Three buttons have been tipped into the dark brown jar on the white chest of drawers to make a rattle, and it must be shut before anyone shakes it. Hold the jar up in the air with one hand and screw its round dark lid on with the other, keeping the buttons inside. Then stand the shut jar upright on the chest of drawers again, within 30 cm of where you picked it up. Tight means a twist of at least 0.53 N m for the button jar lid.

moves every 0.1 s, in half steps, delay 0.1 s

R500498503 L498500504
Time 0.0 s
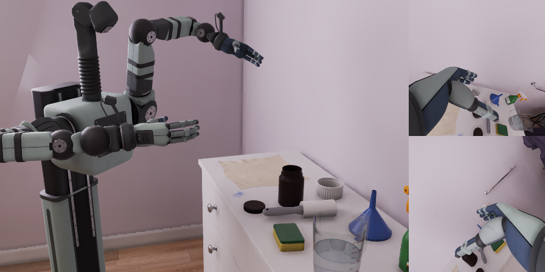C517 R484567491564494577577499436081t513490603i518589604m503590605r489590602e364575468 L538542610535531412416469456081t513510603i518411604m503411605r489410602e449521606

R498492504 L498494504
R497478503e500482500 L500480503e501482499
R497462503e501464499 L499462501e501464499
R498452504e503454500 L497452503e500456500
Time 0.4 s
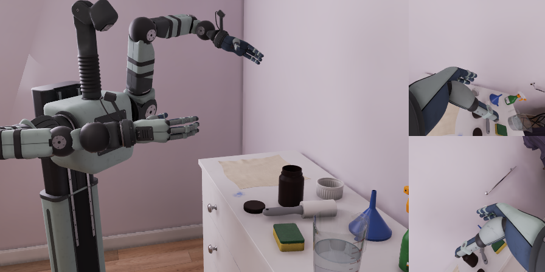C517 R484561491564494577577499436081t513490603i518589604m503590605r489590602e364571468 L539536610535531412416469456081t513510603i518411604m503411605r489410602e449517606

R498450504e503454500 L498450504e501458501
R499454501e503456500 L498454504e501460501
R500466503e503460500 L500466503e503462497
R500482503e501472499 L499482501e504470496
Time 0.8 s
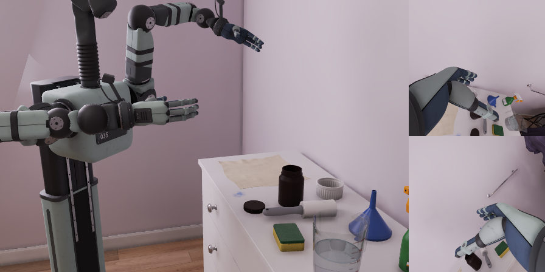C517 R484552491564494577577499436081t513490603i518589604m503590605r489590602e364561468 L539527610535531412416469456081t513510603i518411604m503411605r489410602e449508607

hold
R499498501
hold
L498498504
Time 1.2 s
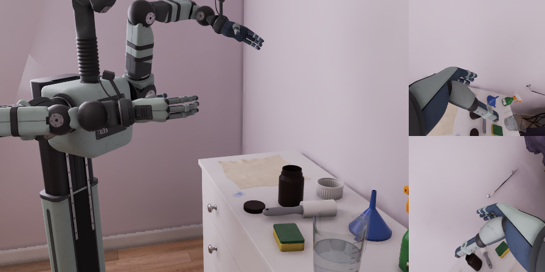C517 R484552491564494577577499436081t513490603i518589604m503590605r489590602e364560468 L538527610535531412416469456081t513510603i518411604m503411605r489410602e449506606

hold
Lt500502500i500498499m500499500
Lt500507497i500491496m500495498r500498499
Lt498514493i500484491m500487493r500492496
Lt500517488i500482488m500485490r500486491
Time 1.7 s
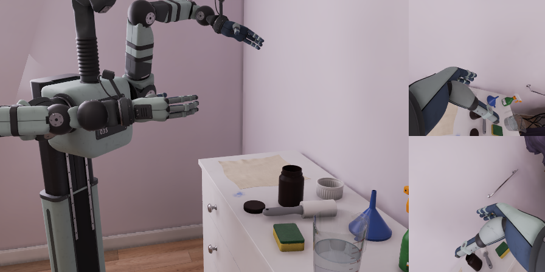C517 R484552491564494577577499436081t513490603i518589604m503590605r489590602e364560468 L538527610535531412416469456081t512519599i518401600m503403601r489405600e449506606

Lt499514489i500486489m500485489r500485489
Li500491492m500490492
Lt500504496i500495494m500494495r500492494
Lt501502498i500498497r500495496
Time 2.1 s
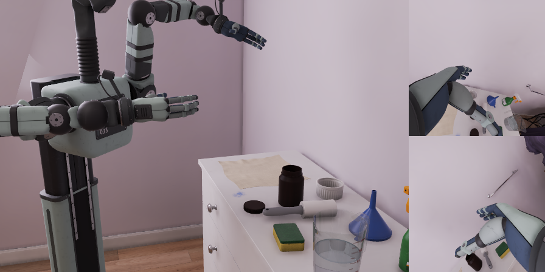C517 R484552491564494577577499436081t513490603i518589604m503590605r489590602e364560468 L538527610535531412416469456081t511530590i518391591m503390592r489393590e449506606

Rt500501500i500499500m500499500r500499500 Lt501501500i500503502m500501501r500500501
R504504510494496500500t500502501r500498500 L503508500499502499500t501497503i500506505m500505504r500505504
R511512517487492498500t500507502i500496501m500498500 L509522495500506497500t500493506r500505504e504496516
R521522525480488500500t500501500i500500501 L517538489502512496500t500491507i500506505m500506504r500506504e511496523
